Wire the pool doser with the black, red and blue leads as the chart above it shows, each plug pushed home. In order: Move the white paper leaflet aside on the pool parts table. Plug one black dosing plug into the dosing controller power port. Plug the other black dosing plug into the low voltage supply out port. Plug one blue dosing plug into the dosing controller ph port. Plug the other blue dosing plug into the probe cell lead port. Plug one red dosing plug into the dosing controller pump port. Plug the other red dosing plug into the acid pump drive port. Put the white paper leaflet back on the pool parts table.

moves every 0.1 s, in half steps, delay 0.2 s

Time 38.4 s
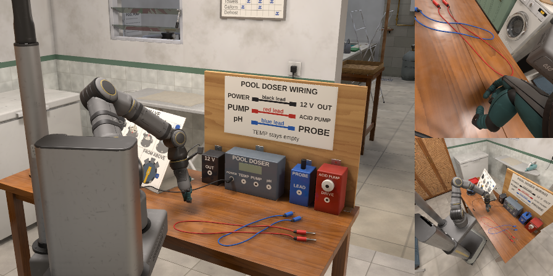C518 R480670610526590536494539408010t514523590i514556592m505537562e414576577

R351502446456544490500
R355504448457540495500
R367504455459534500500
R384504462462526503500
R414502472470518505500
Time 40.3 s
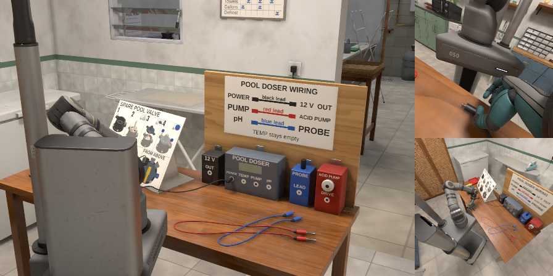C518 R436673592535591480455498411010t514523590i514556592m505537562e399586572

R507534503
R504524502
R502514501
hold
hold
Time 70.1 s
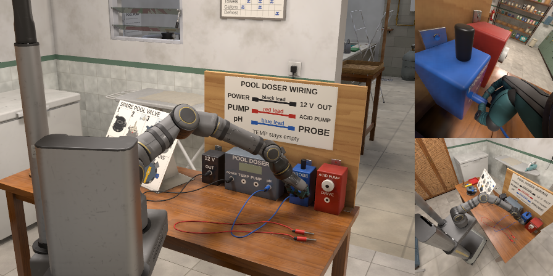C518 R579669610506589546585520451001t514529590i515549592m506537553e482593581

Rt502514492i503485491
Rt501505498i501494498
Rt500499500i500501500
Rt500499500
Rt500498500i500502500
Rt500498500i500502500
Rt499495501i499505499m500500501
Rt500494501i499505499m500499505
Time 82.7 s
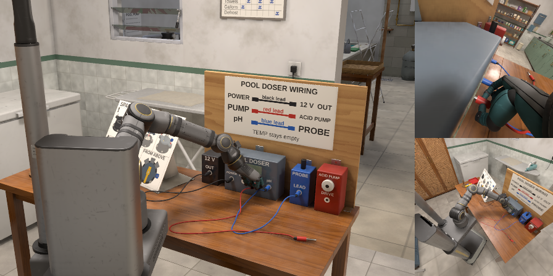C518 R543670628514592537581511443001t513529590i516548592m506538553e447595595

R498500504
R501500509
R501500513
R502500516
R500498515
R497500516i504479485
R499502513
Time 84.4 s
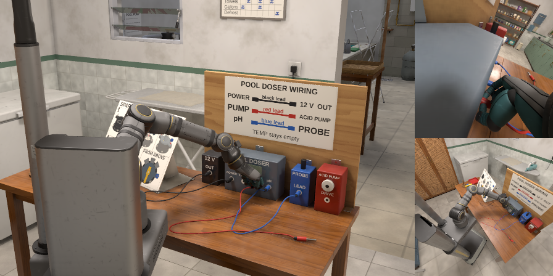C518 R544670629514592537581511442001t512530589i515549592m506538553e447597596

R498500490
R498500490
R498500490
hold
hold
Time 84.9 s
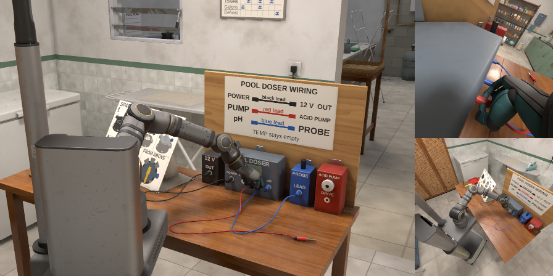C518 R543670629514592537581511443001t513530589i516548592m506538553e447596596

hold
R501498498
Rt502519489i504479483
hold
R499498497
R500498500
hold
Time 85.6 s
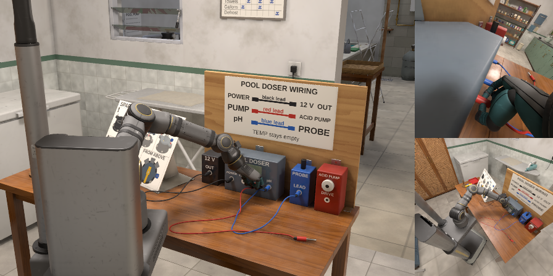C518 R544670629514592537581511443001t512530589i516548592m506538553e447596596

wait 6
R498500495t502515492i503482487
R497500492t501506498i501492496
Rt500499500i500500501
R496498490i500501500
R493498486500504500500t499499499i500502499
R493498482500506500500t499499499i500502499
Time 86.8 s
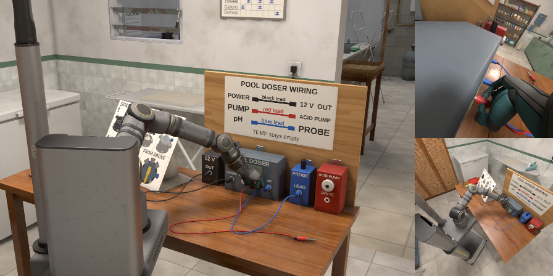C518 R543670628514592537581511443004t513527590i516550594m506538553e447595595

R491498479500508500500t499496500i499506499m500500501
R491496479500508500500t501494501i499506499m500499504
R493496482i499506499m500500505
R494498489500504500500t502499501m500500505
R497498492t502502500i499503499m500500505
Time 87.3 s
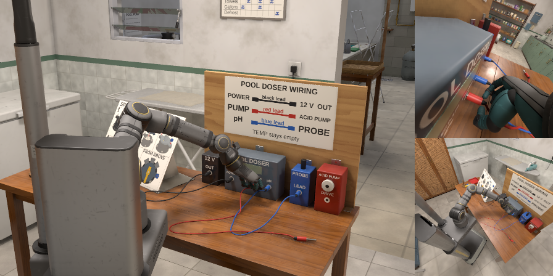C518 R542669624516592536579511439012t513522590i515556592m506537556e444594595

Rt501502500i498502499m500499504
Rm500499503
Ri498500500
hold
Ri499499501
R500500500t500504500i500496501
R499500502
R498500504i501495500
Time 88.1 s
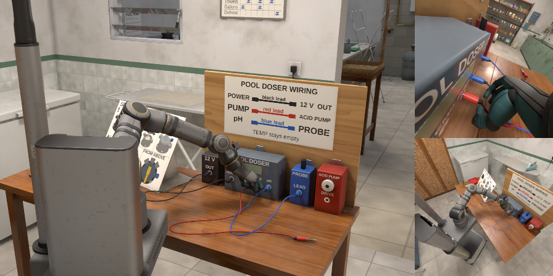C518 R541669623516592536578511438010t514523590i514556591m506536562e444594595

Ri501495500
Ri501495500
Rt500502500i500495500
R502500501i500495500
Rt500503500i500495500
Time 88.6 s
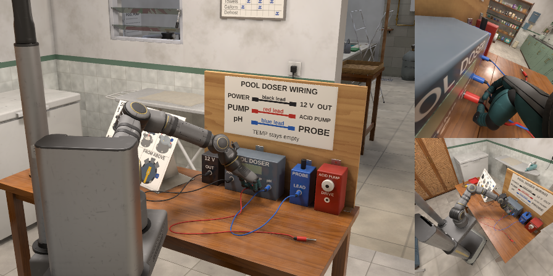C518 R541669624516592536578511438003t514527590i516549592m506536562e443594595

Rt500504500i500500499
Rt501504500i500501500
R502500505t501505499
R504500510t501505500
R509500515t500505499
R509500519t501502498i501497498
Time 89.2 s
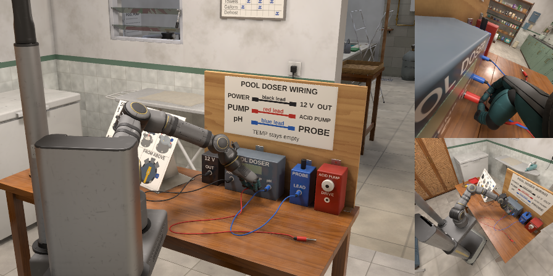C518 R541669624516592536578511438000t514530591i515548592m506536562e444595595

R510500522t503507496i502491495m500500499
R509500521t504511493i503487492m500500497
R509500521t504513492i502486492
Rm500500497
R504498510m500500497
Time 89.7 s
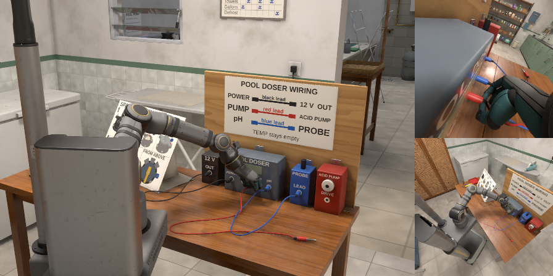C518 R542669626516592536577511438000t512532590i515547591m506536560e445597596

R501498498t505512493i502487493
R497498492
R496496490m500500497
hold
hold
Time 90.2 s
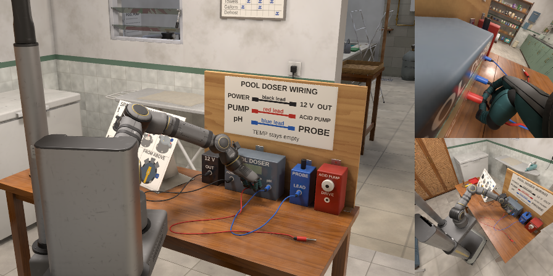C518 R542670626516592536578511438000t513532590i516546591m506536557e444596596

hold
R498496495t502513493i502488493m500501499
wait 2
R501498498
Rt502513493i503488492m500500499
R501498498
hold
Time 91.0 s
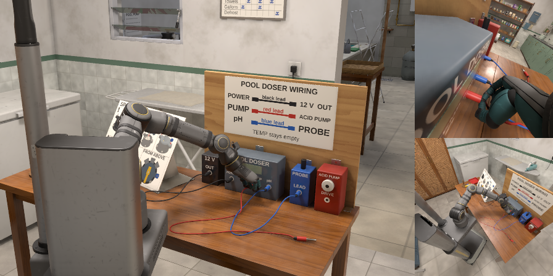C518 R541670625516592536578511438000t514533590i516545592m506537553e444595596

R500498500
hold
R501498498
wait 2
R502494496t501509495i502491493m500500501
R502490494t500500499i500501498m500500502
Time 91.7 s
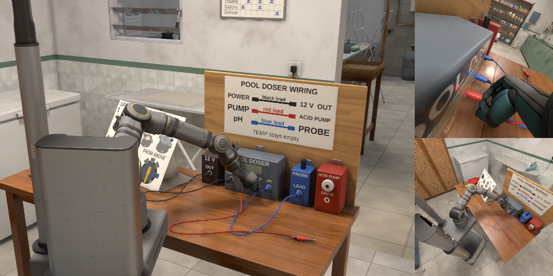C518 R541670625516592536578511438000t515535589i516544592m506537553e444596596

Rt500491501i499510500m500499505
R502490494t500488502i498512500m500498507
Rt500488502i498512500m499499507
R499498497t500491500i499506501m499500505
Rt500497499i499503500
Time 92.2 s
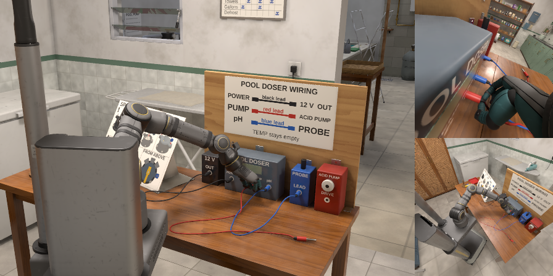C518 R542669625516592536578511438005t514526591i515552591m506536558e444595595

Rt500500499i500501500
Rt500502499
R501496498
R498478488500504500500
R496450474500508500500
R503432442499522502500
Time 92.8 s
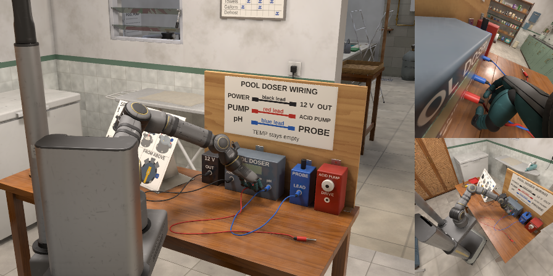C518 R541669624516592536578511438011t514522590i514556591m505536562e444594595

R519430408498540504500i500499500
R538448379497556503500
R551474363494564500500
R560502358492564494500
R562522357490562492500
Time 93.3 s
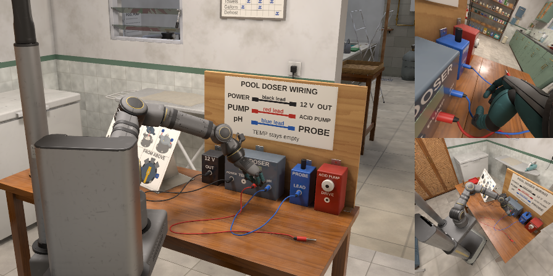C518 R546657605525592529557511419011t514523590i514556591m505536562e444591594

R565534356489558491500
R562542357490554492500
R559546360490550492500
R556548363491548490500
R548544375493542491500
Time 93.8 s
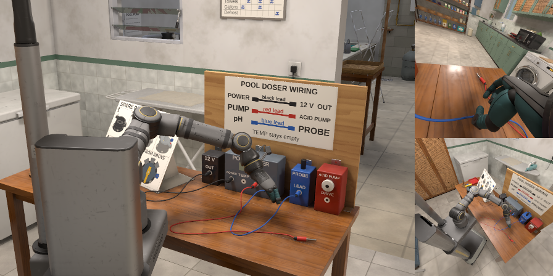C518 R560664574538592510519503402010t514523590i514556591m505536562e458602595

R540538389495538491500
R527526420498528495500
R515514454
R507504483499506497500
hold
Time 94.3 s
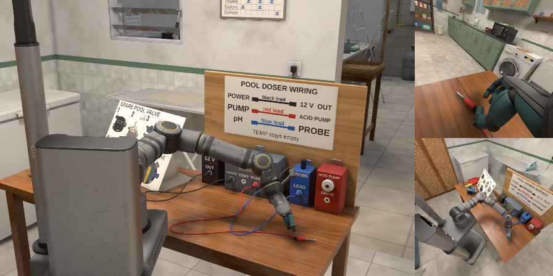C518 R568671553543590497494499400010t514523590i514556591m505536562e471611592

R500498500
hold
R502502501500502500500
R508516506500510500500
R513530510500520500500
R515540511500522500500
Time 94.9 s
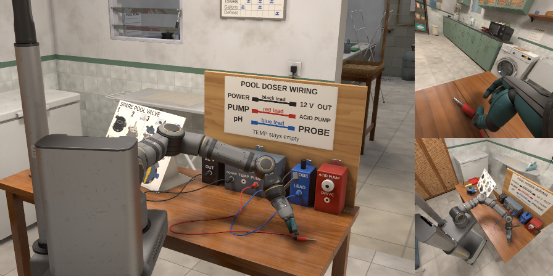C518 R568671553544590496493499400010t514523590i514556591m505536562e472612592

R513540510499520502500
R508532506
R503524503
hold
hold
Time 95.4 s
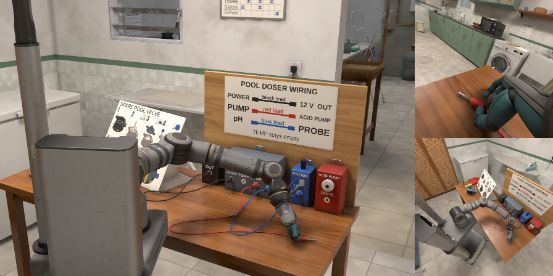C518 R571678554543590490480498402010t514523590i514556591m505536562e478619589

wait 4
R499498502
hold
hold
R500498500
hold
hold
Rt500503500i500497500
R500500500t500504500i500495500
R500502500
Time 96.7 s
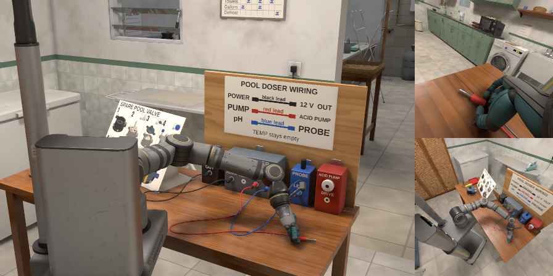C518 R571679554542590490480498402010t514523590i514556591m505536562e478619589

Rt501503500i501495500
Ri501495500
Rt500502500i500495500
Rt500501499i500497498
R500498500t501510494i502490493m500500498
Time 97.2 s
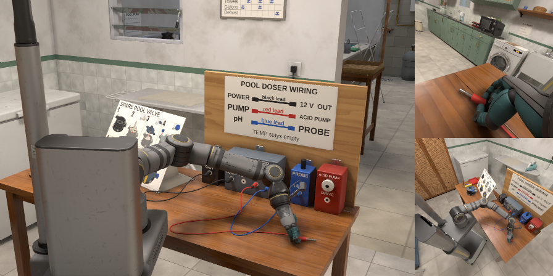C518 R571680554542590490480498402004t515527591i515550592m505536562e478619589

R500490500t502517490i504484488m500500497
R500480500t503518489i504483488
R499462502500496500500t503519489i504482488m500500497
R501450503500488500500
R506450507500472504500t502519489m501500497
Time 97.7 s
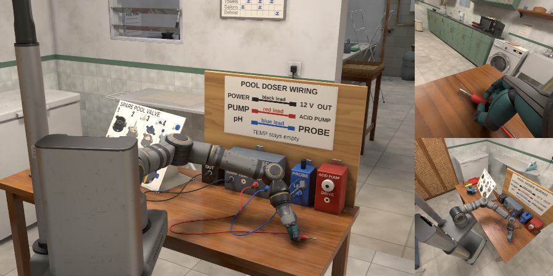C518 R571677554543590490481498402002t515528589i515549591m505536559e477617589

R515460511500456506500
R526474520500444506500
R536484528500438506500m500500497
R546490541502436505500
R552494548502436505500
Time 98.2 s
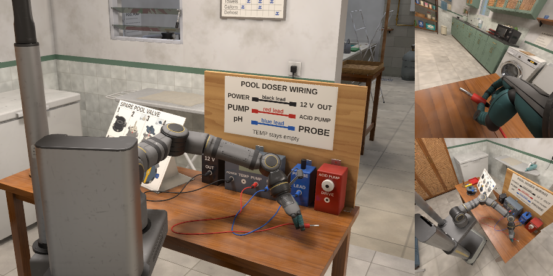C518 R574670558540592503511498401001t515528590i515548591m506536555e474609590

R557498555503436503500
R561502561503436503500m500501499
R562502565504436502500
R558502568506436500500
R549500568506438500500
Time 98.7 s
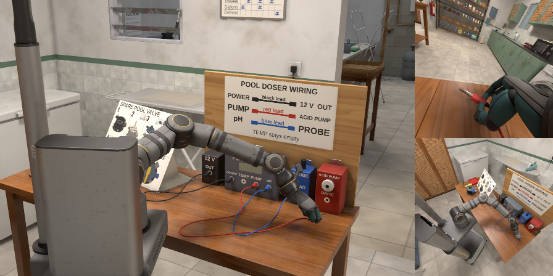C518 R586670570531593521555501416001t515528590i515548591m506537553e481601585

R542496565507440499500
R532494559505446498500
R522492551505456498500
R512494533503472499500
R506496518
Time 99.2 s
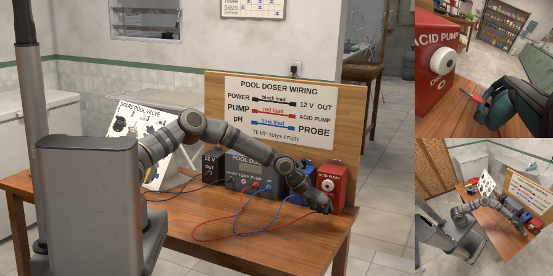C518 R594669583520592534583503445002t515528590i515548591m506537553e490595575

hold
R501500503502498501500
R499500502
hold
hold
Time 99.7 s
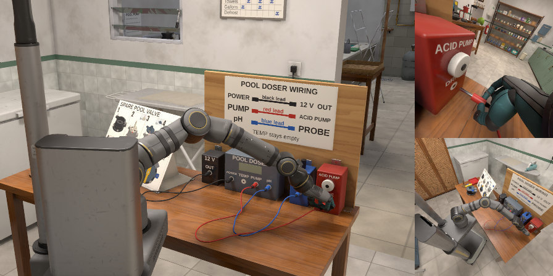C518 R595669585517592536587503450002t515528590i515548591m506537553e491594573

R503500508
R506500516500502500500
R509500521
R507500520
R506500516498500499500
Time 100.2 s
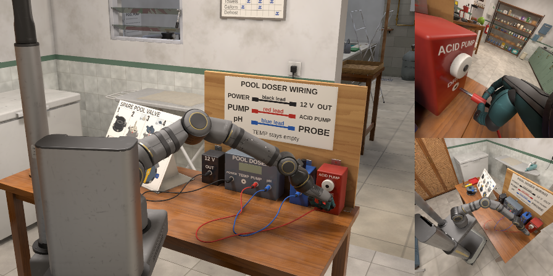C518 R595669587517591537586504450002t515528590i515548591m506537553e491596574

R505498513
hold
hold
hold
hold
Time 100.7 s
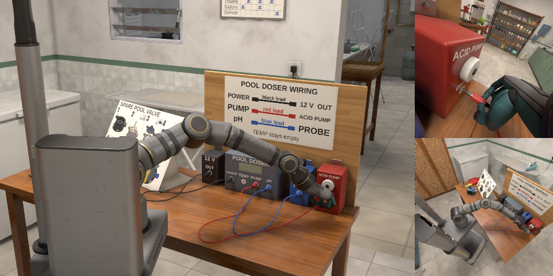C518 R596669589518592536586503450002t515528590i515548591m506537553e491598575

R504500506
R508500512
R511500515
R510500517
R509500521
R510500524
